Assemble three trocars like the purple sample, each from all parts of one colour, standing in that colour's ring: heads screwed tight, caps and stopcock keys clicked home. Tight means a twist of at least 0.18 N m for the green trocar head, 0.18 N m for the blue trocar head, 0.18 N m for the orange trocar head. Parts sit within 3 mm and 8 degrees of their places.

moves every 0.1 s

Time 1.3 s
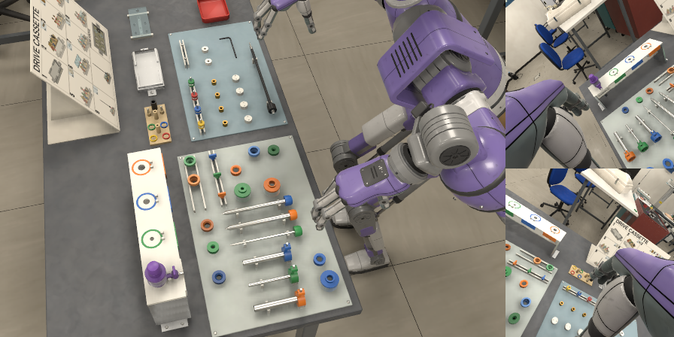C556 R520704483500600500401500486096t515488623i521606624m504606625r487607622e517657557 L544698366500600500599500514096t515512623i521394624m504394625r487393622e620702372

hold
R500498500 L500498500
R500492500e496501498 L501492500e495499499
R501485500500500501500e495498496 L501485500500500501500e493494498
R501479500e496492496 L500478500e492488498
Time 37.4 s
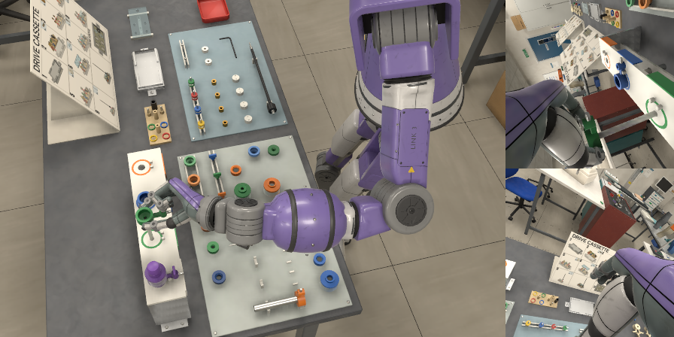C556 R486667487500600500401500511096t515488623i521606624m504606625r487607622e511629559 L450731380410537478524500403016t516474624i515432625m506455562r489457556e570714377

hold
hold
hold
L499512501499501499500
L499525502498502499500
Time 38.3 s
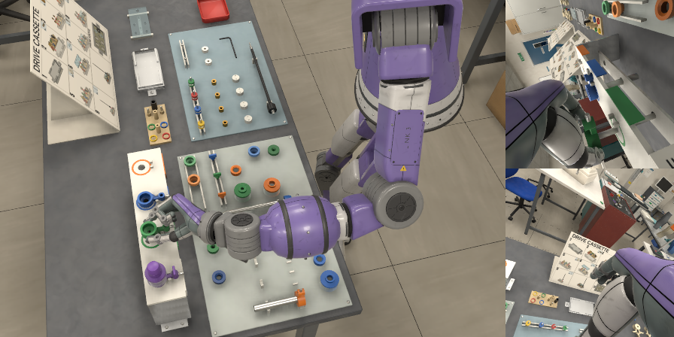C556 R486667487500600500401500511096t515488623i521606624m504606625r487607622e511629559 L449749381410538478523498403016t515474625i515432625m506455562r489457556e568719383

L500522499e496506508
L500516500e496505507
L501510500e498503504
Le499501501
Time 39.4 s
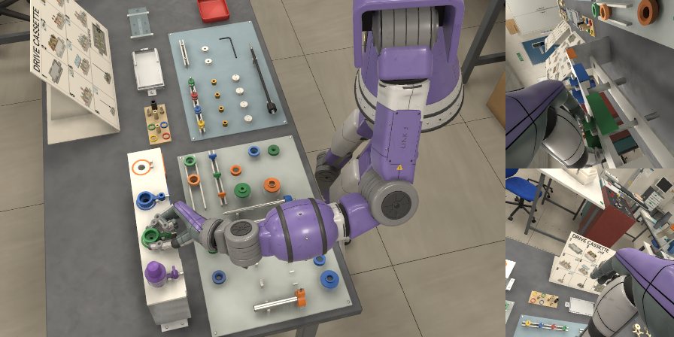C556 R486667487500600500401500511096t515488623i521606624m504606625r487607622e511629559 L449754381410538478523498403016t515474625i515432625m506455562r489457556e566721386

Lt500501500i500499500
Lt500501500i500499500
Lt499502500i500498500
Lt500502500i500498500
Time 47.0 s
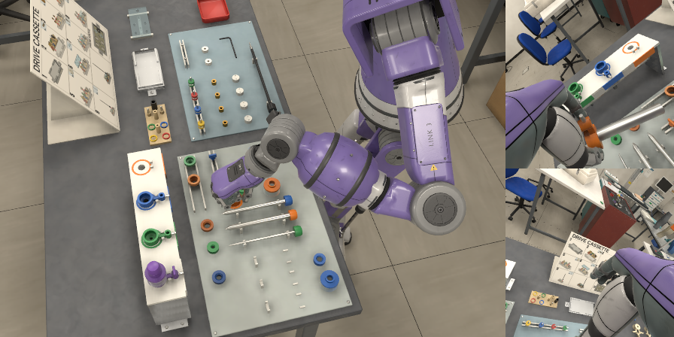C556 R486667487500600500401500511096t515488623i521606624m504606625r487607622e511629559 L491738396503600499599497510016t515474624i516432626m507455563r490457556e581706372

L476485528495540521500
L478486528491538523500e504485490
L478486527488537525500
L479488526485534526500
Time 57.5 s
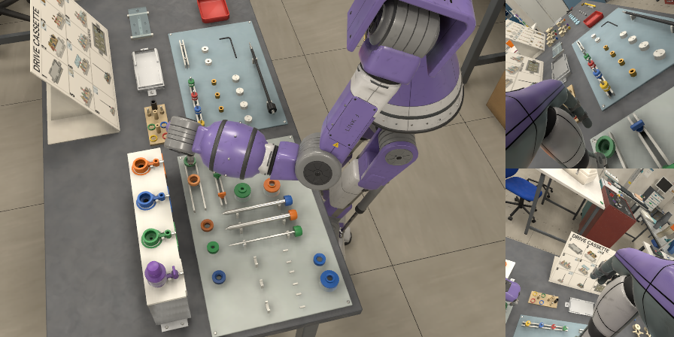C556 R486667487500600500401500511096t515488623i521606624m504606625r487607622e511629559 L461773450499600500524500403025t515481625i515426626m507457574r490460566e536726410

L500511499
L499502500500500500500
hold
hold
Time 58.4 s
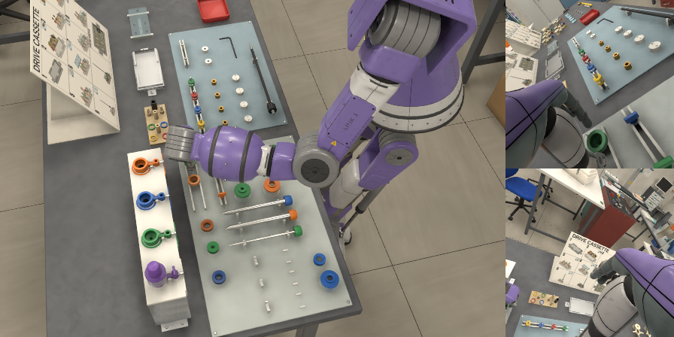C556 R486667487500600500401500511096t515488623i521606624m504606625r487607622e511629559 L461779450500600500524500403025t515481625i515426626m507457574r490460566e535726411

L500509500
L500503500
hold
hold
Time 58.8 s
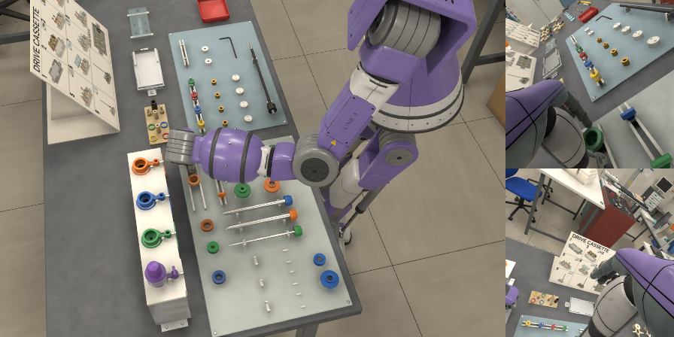C556 R486667487500600500401500511096t515488623i521606624m504606625r487607622e511629559 L461781450500600500524500403025t515481625i515426626m507457574r490460566e535726411

hold
Lt500494500i500506500
hold
Lt500495500i500507500
Lt499495500i500507500
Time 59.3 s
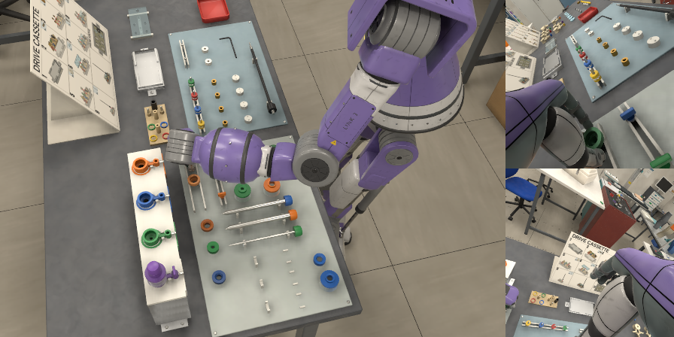C556 R486667487500600500401500511096t515488623i521606624m504606625r487607622e511629559 L461781450500600500524500403016t515475625i515431626m507457574r490460566e535726411

Lt499495500i500507500
Lt500496499i500505499
Lt501492498i501508497m500499498r500500498
Lt502488497i502512496m500500497r500500497
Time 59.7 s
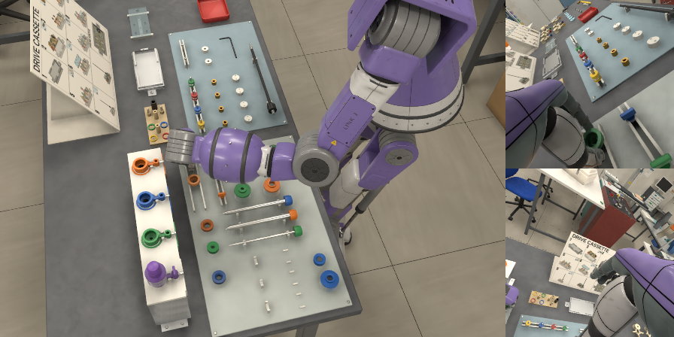C556 R486667487500600500401500511096t515488623i521606624m504606625r487607622e511629559 L461781450500600500524500403015t515475625i515434626m507457573r490460566e535726411

L500495500m500500497r500500497
L500486500t501486497i502512497m500500497r500500497
L500472496500499500500m500500497r500500497
L501458489500497500500m500500497r500500497
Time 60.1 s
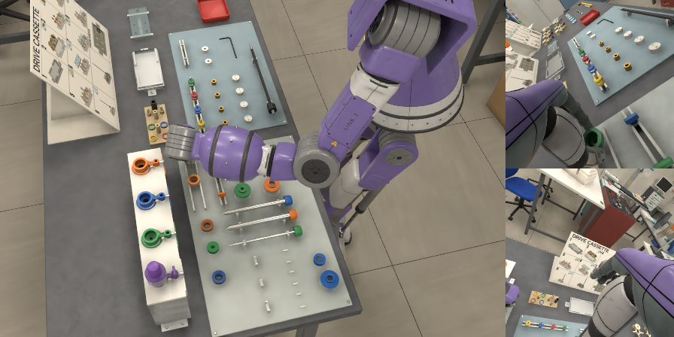C556 R486667487500600500401500511096t515488623i521606624m504606625r487607622e511629559 L461778450500600500524500403014t516474625i515434625m507456570r490459562e535725410

L504454476500493500500
L507458462500488500500t501487497m500500497r500499497
L510466451500484499500e521498474
L510472444500481499500m500500497r500499498
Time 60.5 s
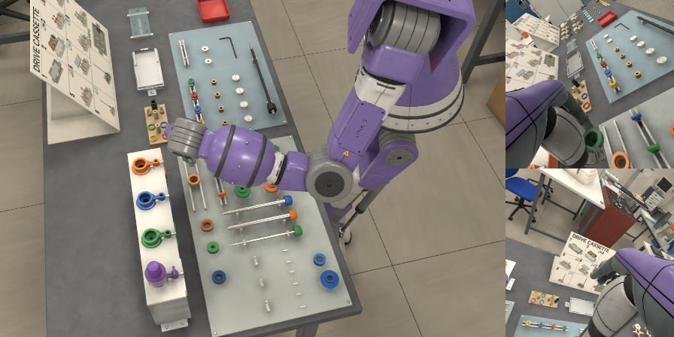C556 R486667487500600500401500511096t515488623i521606624m504606625r487607622e511629559 L464758436499600500538500408014t515474625i515434626m507456566r490459558e541724400

L510476440500478499500
L510477439500477500500m500499498r500499498
L507478440500477500500
L500479439500478499500e511492483
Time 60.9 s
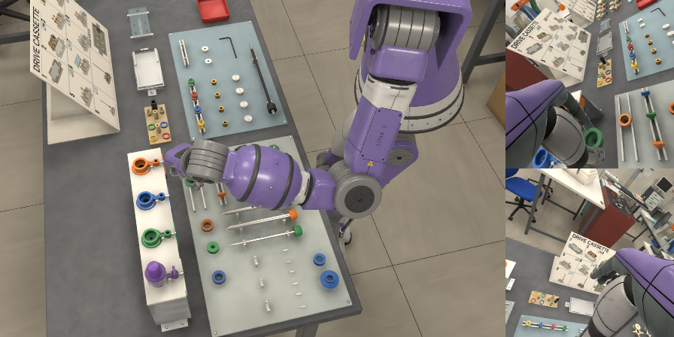C556 R486667487500600500401500511096t515488623i521606624m504606625r487607622e511630559 L468749411499600500565501424014t515474625i515434626m507456563r490458556e551722390

L487484442500480499500e496491488
L472490447500481500500
L461496454499485500500
L458500461499490500500
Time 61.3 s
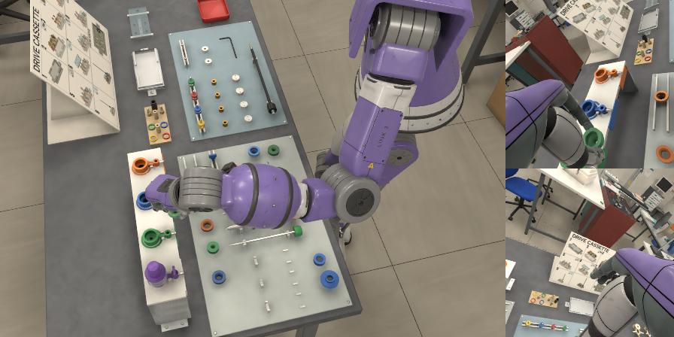C556 R486667487500600500401500511096t515488623i521606624m504606625r487607622e511630559 L459744389500600501583501444014t515474625i515434626m507455563r490457555e545717385

L465505471499495500500
L476509482
L488509492
hold
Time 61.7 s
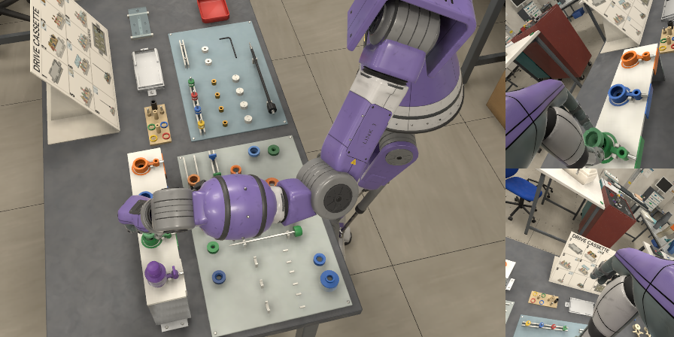C556 R486667487500600500401500511096t515488623i521606624m504606625r487607622e511629559 L448746380500600501585500448014t515474625i515434626m507455563r490457555e536712385

hold
hold
hold
hold
L500501500
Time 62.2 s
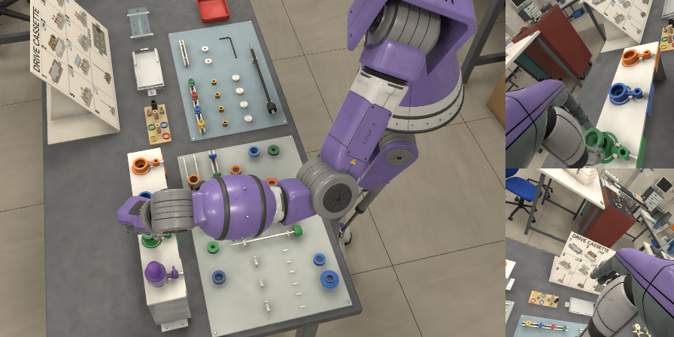C556 R486667487500600500401500511096t515488623i521606624m504606625r487607622e511629559 L448747380500600500585500448014t515474625i515434626m507455563r490457555e536712385

L500502501
L500504501
L500506500
L500507500
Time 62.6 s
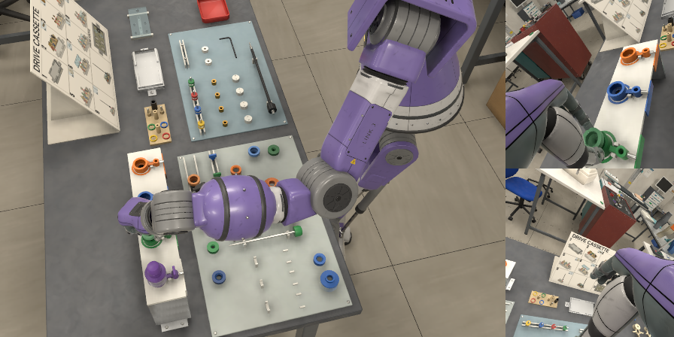C556 R486667487500600500401500511096t515488623i521606624m504606625r487607622e511629559 L448749381500600500585500447014t515474625i515434626m507455563r490457555e536713385

L500507500
L500505500
hold
L500501500
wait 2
Lt501494499i501506499
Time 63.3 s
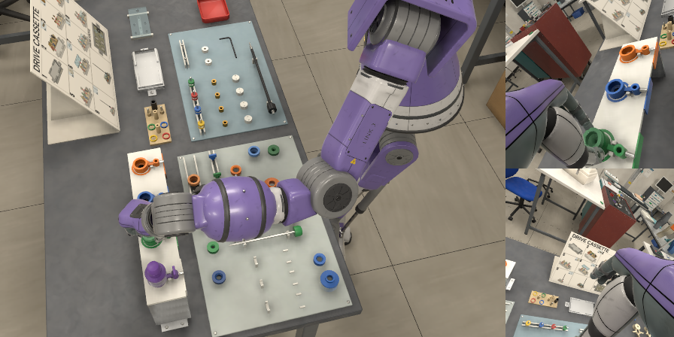C556 R486667487500600500401500511096t515488623i521606624m504606625r487607622e511629559 L448750381500600500585500448014t515474625i515434626m507455563r490457555e536713386

Lt500499500i500501500
Lt500501500i500499500
Lt500502500i500498500
Lt500502500i500498500
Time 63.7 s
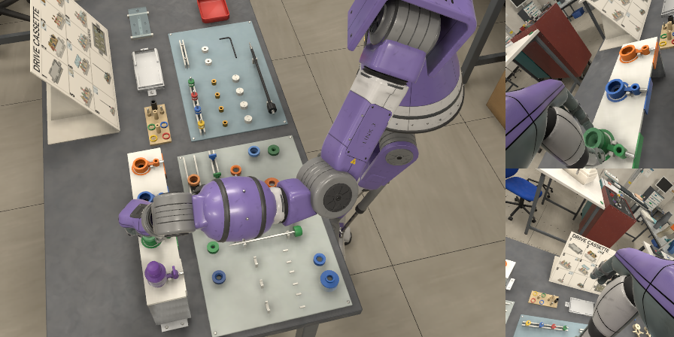C556 R486667487500600500401500511096t515488623i521606624m504606625r487607622e511630559 L448750381500600500585500448017t515476625i515432626m507455563r490457555e536713386

Lt500503500i500497500
Lt500506499i500493499m500501504r500501504
Lt500504499m500500506r500502506
Lt500502500i500497500m499500506r500503506
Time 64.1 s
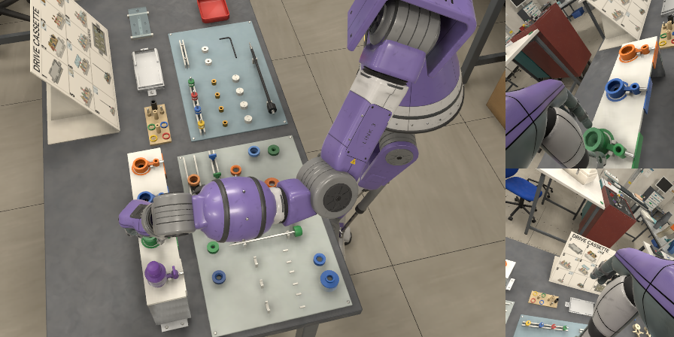C556 R486667487500600500401500511096t515488623i521606624m504606625r487607622e511629559 L448750381500600500585500448025t515481624i515426625m507456567r490459559e536713386

Lm499500506r500501506
L500494500i500501500m500501505
L500485500r500499503
L500478500m500500502
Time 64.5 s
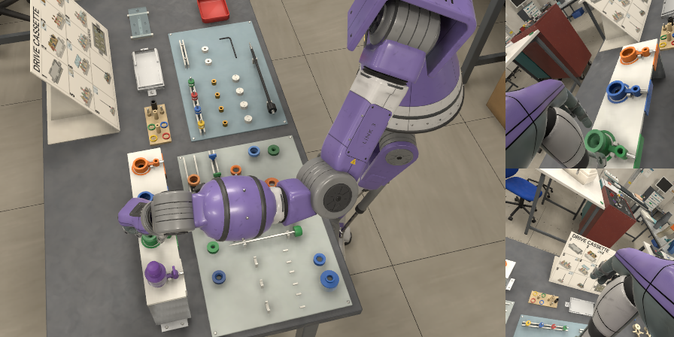C556 R486667487500600500401500511096t515488623i521606624m504606625r487607622e511629559 L448748381500600500585500447025t515481625i515426625m506457573r490460565e536713385

L500477500r500500501
L500483500
L500492500
hold
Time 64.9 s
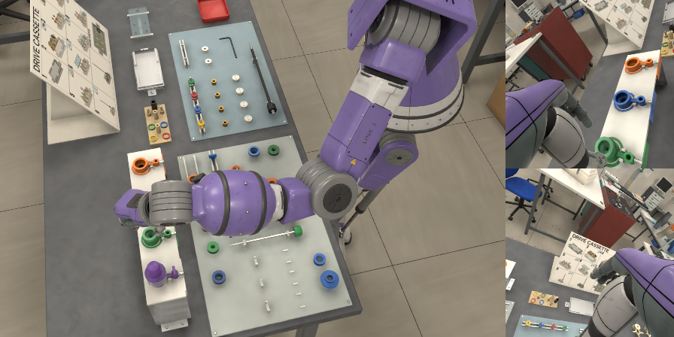C556 R486667487500600500401500511096t515488623i521606624m504606625r487607622e511629559 L448741381500600500585500448025t515481625i515426625m506457574r490460566e535711383

hold
Li500499501m500500501
Lt500507501i501492502m499499510
Lt499518501i502481501m498486534
Lt500526499i505475499m498463546
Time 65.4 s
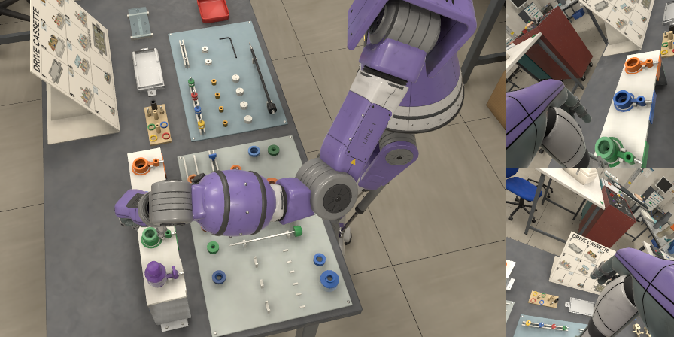C556 R486667487500600500401500511096t515488623i521606624m504606625r487607622e511629559 L448741381500600500585500448047t515493626i517411627m505451600r490460566e535711383

Lt500524497i504480497m499443536
Li506488497m502457515
Lm502475502
Lm502489500
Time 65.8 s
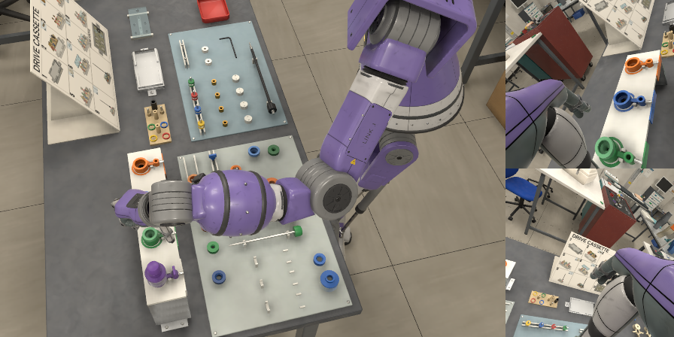C556 R486667487500600500401500511096t515488623i521606624m504606625r487607622e511629559 L448741381500600500585500448096t515512623i523399626m506398625r490460566e535711383

hold
hold
Lm500499500
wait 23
L501499501t500497501i501498500
L510494508t500489502i501504500m500506500
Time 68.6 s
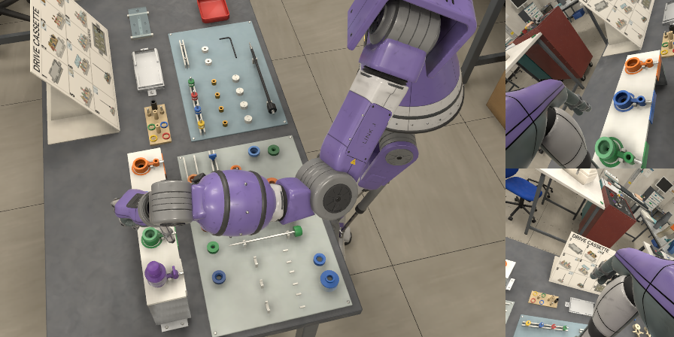C556 R486667487500600500401500511096t515488623i521606624m504606625r487607622e511629559 L448741381500600500585500448096t515512623i523398625m506394625r490460566e535711383

L521490517t500484501i500510500m500512500
L536492529t500487501i500511500m500512500e531518505
L545498538500502500500t500490500i500510500m500511500e539522510
L549505546500504500500t500489500i500511500m500512500e542523513
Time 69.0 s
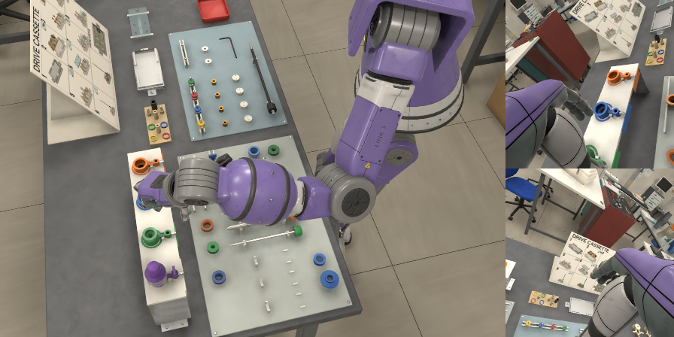C556 R486667487500600500401500511096t515488623i521606624m504606625r487607622e511629559 L461738391499600500585500447072t515495625i524410626m506407625r490460566e547717385

L546510549500505499500t500488500i500511500m500512500e539520515
L541516552501506499500t500490500i500511500m500512500
L536518555501507499500t500501500i500500499m500501500
L532522556501507499500t500496499i500502499m500503499r500500499
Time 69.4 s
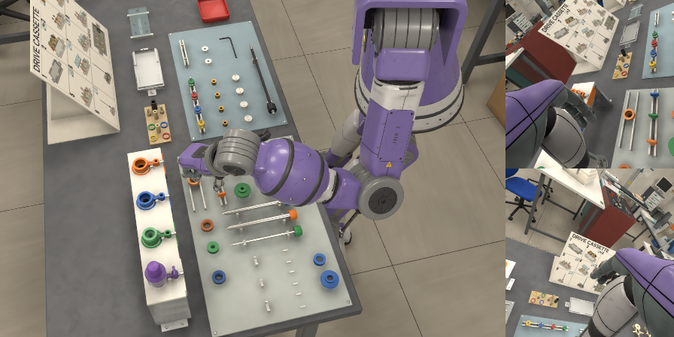C556 R486667487500600500401500511096t515488623i521606624m504606625r487607622e511629559 L476742409499600500581500442047t515484625i524422626m506421626r490460566e562725392

L531523556500507499500t500500499i500503500m500503500r499500500e527513525
L531524557500507500500t500496500m500505500r500500501
L530522556501507500500t500497500i500504500m500505500r500500501
L530524557501507500500t500496500i500501500m500501500r501500500
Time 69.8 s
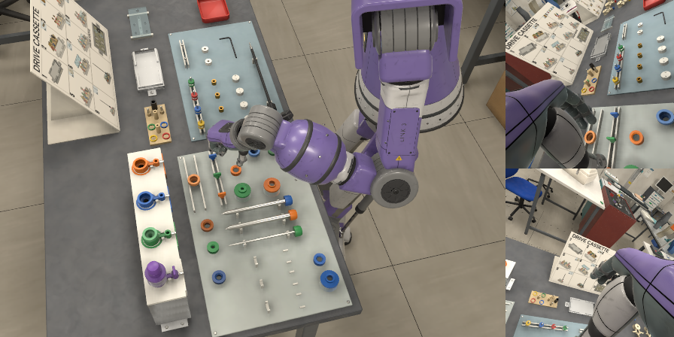C556 R486667487500600500401500511096t515488623i521606624m504606625r487607622e511629559 L490753435500600500574500433042t515482624i524425625m506424625r490460566e573729402

L529526555500506500500t500499500i500501500m500502500e526506529
L526533548500504500500t500498500i500502500r500500499e526504527
L523540541501503500500t500494499i500504499m500504499r499500498e521499512
L514541525t500501500i501500500m500501500r499500500e513497500
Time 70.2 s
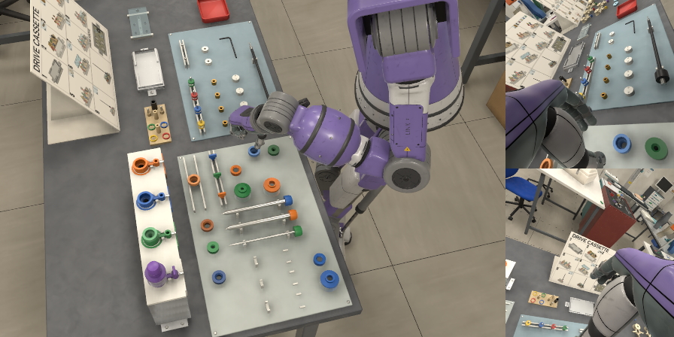C556 R486667487500600500401500511096t515488623i521606624m504606625r487607622e511630559 L501766456500600500570500428036t515478624i524428625m506427625r490460565e583731412

L506534511500501500500t500502500i500498500m500499500r500500501
L501520502
hold
L500501499
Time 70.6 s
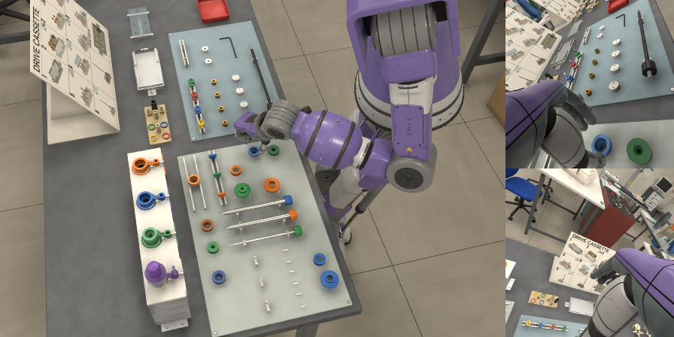C556 R486667487500600500401500511096t515488623i521606624m504606625r487607622e511629559 L502775459500600500569500428039t515480624i524426625m506426625r490460566e585730411

hold
L500500499
hold
hold
L500506500
